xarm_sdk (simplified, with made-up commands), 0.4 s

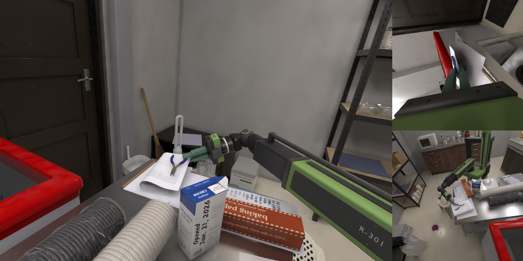R 738 276 864, 13 93 -34, -2 -34 -94, 11. Camera 29 512 1263, 88 -33 -35, -32 -94 8
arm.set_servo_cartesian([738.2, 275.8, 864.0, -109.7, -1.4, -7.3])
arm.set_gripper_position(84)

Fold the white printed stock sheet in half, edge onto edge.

arm.set_servo_cartesian([737.1, 273.8, 860.5, -109.7, -1.5, -6.9])
arm.set_gripper_position(0)
